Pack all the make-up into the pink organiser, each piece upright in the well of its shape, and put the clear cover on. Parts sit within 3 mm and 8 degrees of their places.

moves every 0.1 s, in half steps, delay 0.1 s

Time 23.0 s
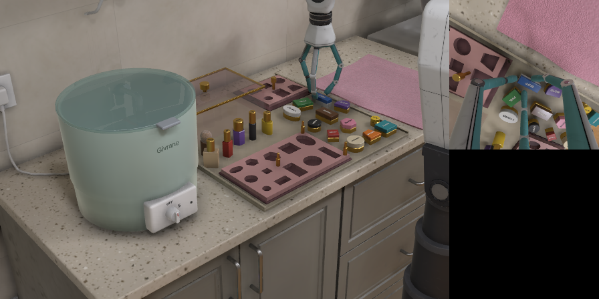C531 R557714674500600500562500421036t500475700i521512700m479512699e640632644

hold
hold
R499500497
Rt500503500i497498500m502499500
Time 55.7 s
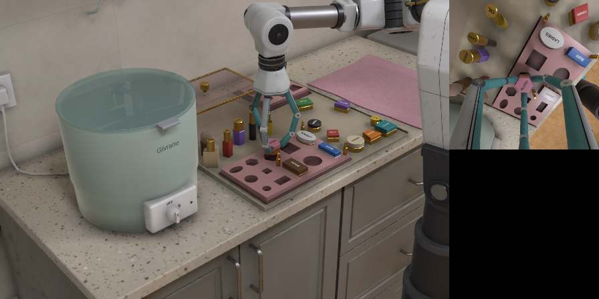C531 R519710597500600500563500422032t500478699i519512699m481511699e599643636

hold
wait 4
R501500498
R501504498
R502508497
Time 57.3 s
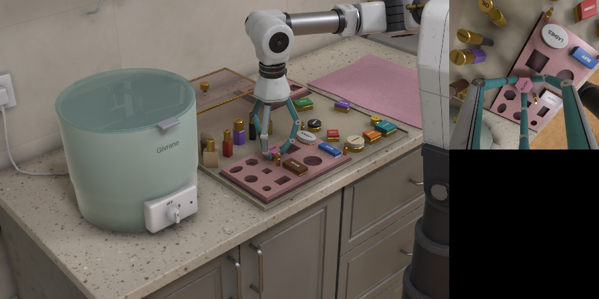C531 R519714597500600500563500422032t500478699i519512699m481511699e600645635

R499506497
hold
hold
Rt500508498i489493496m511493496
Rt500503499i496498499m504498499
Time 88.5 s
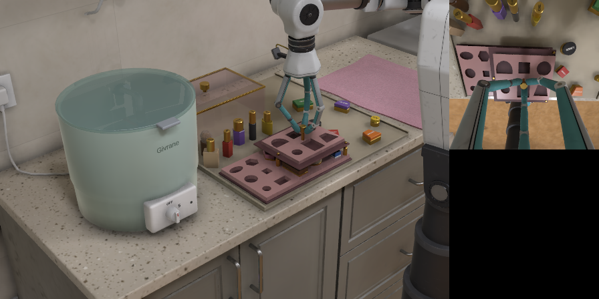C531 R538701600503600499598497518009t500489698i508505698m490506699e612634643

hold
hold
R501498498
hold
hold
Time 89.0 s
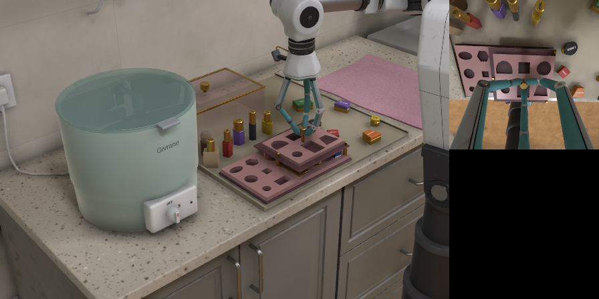C531 R538701600503600499598497518009t500489698i508505698m490506699e613635643

hold
Rt499521492i472484485m530480483
Rt500507498i490494496m511493496
Rt500499500i501500500m499500500
Rt500499500i501501500m499501500
Rt500499500i501501500m499501500
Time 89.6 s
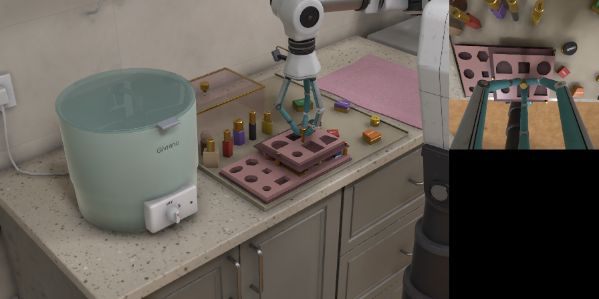C531 R538701600503600499598497518013t500487698i510506699m488507699e613634643

Rt500498500i501501500m499501500
Rt500495500i505503500m496502500
Rt500494500i506503500m496502500
Rt500496501m496501500
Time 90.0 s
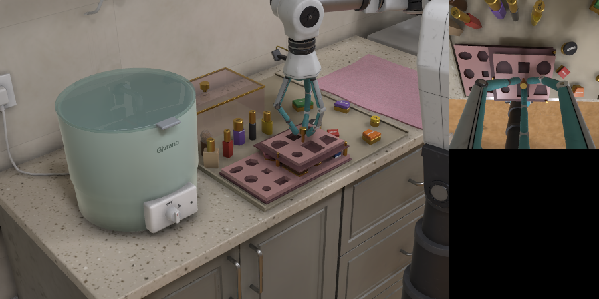C531 R538701600503600499598497518023t500482698i514509699m484510699e613634643

Ri503501501
Rm499500500
R500490496
R500480496
R499466497
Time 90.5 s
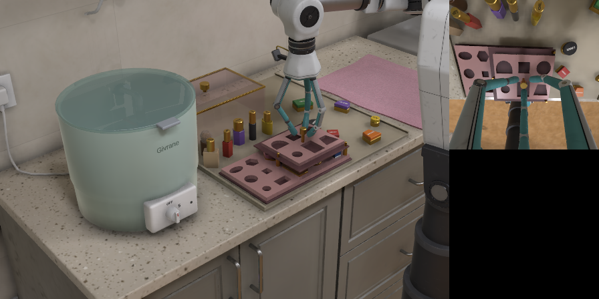C531 R538700600503600499598497518027t500480699i517510700m483510699e613634643

R501458498t500497500i503501500m497502500
R505460503500498500500t500492500i507504500m493504500
R514468508500494500500
R519478514500490500500
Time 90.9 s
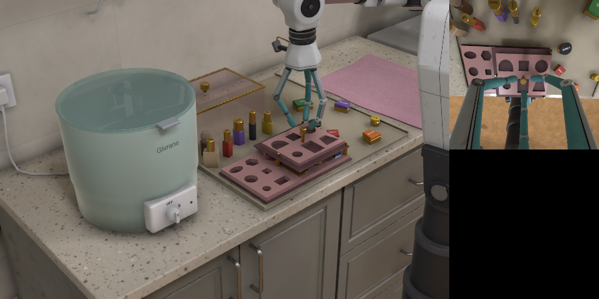C531 R538695600503600499598497519041t500473699i523513700m477513699e613631644

R523486519500484500500
R524490522500478500500
R526494523500472500500
R527496521500468500500
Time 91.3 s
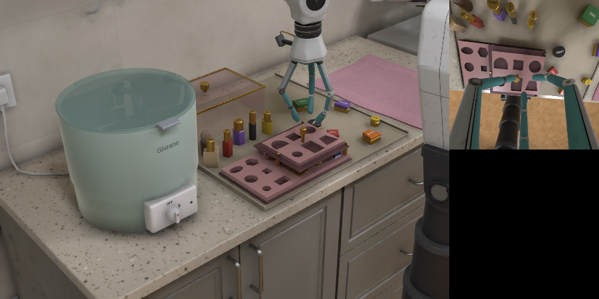C531 R542693604503600499595497530043t500472699i524514700m476514699e618630645

R527498521500462500500
R527498521500458500500
R526498523499456502500
R527498521499456502500
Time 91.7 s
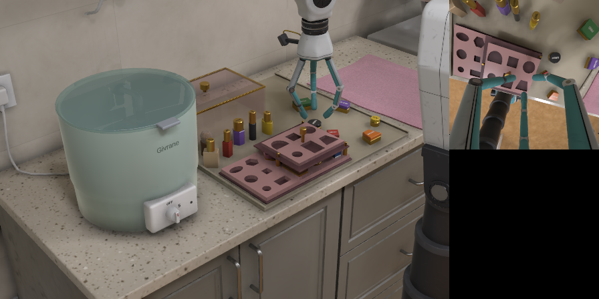C531 R547693608503600500587498550043t500472699i524514700m476514699e624628646

R527498521499456502500
R527500521500456500500
R525500520500456500500
R524504522500456500500
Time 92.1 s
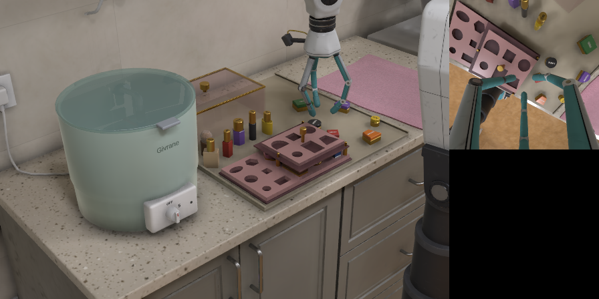C531 R551693612503600500572498570043t500472699i524514700m476514699e630626646

R525506520499456502500
R525510520499456502500
R523514519499456502500
R522518518500456500500
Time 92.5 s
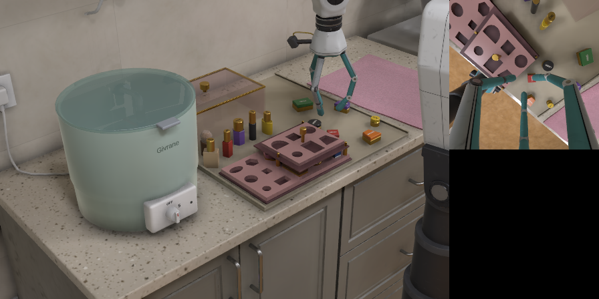C531 R555695616502600500553499585043t500472699i524514700m476514699e636625646

R521520515500456500500
R519524514500456500500
R516526512501456503500
R513528510501458503500
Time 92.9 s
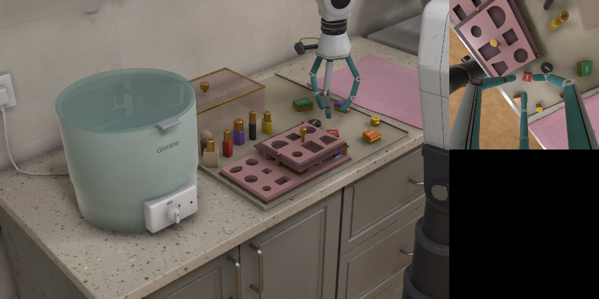C531 R558700619501600500527500596043t500472699i524514700m476514699e641625646

R512528507501462503500
R508530505499466502500
R508532503500472500500
R506534501500478500500
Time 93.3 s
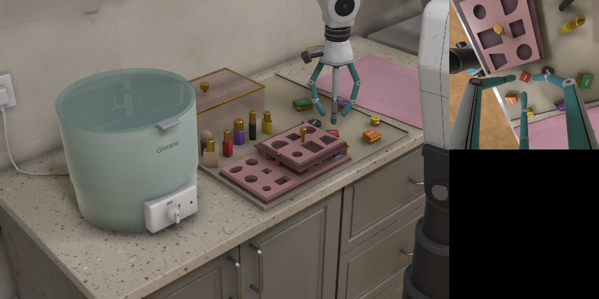C531 R559704620500600500510500599043t500472699i524514700m476514699e644626645

R504534500500486500500
R503532499500492500500e508502498
R501530498
R501520498502498501500
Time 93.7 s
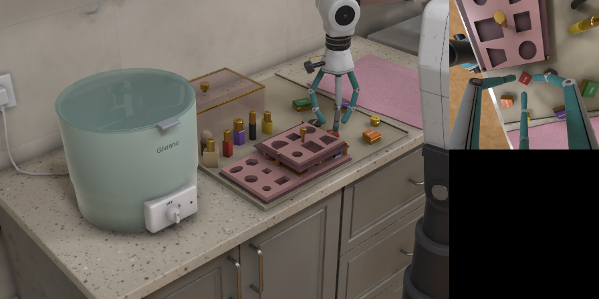C531 R560710621500600500504500600043t500472699i524514700m476514699e644627645

hold
hold
hold
R499498497
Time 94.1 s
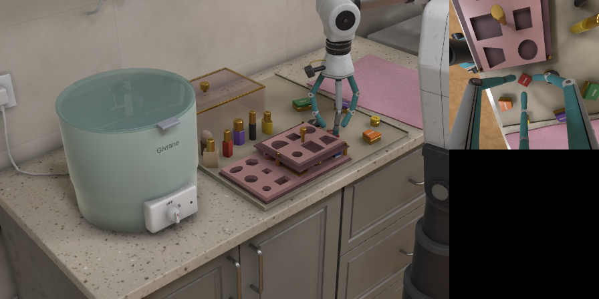C531 R560711621500600500504500600043t500472699i524514700m476514699e644627645

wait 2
R499504497500498500500
R499512497500496500500
R499520497
R499524497
R499524497
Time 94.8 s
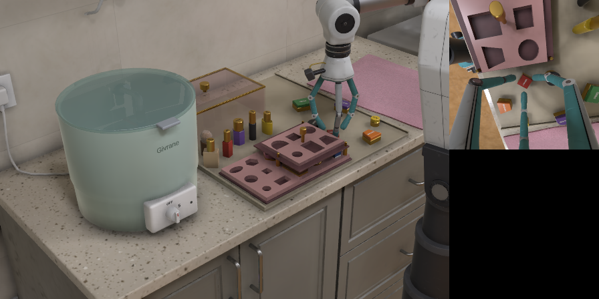C531 R560714621500600500502500600043t500472699i524514700m476514699e644628645

R499520497
hold
hold
hold
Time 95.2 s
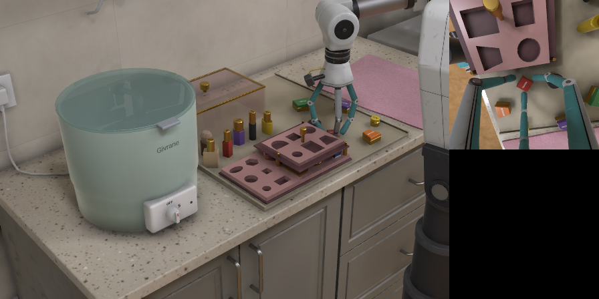C531 R560717621500600500502500600043t500472699i524514700m476514699e644630644

Rt500502500i497498500m502499500
Rt500508500i492496500m507496500
Rt500512500i489494500m510494500
Rt500511500i490495500m510494500
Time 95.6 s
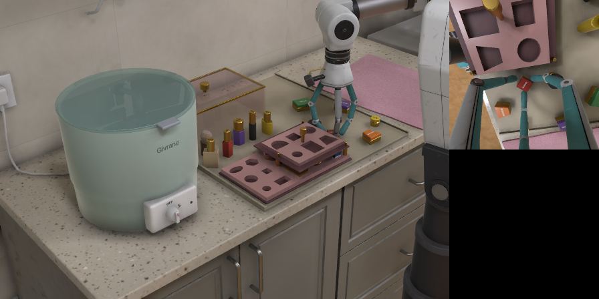C531 R560717621500600500502500600030t500480699i519510700m480511700e644630644

Rt500500499i497498498m503499498
Rt500504497i489494495m510495495
Rt500510495i482490492m517491493
Rt500512496i481491493m518491494
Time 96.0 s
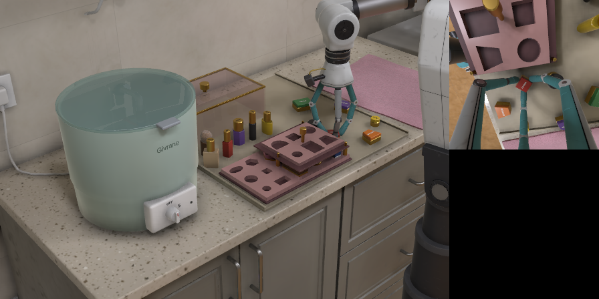C531 R560717621500600500502500600026t500482698i518509699m481509699e644630644

hold
Rt500510497
hold
Rm518492494
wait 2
R499488497
R499478497
R499470497500502500500
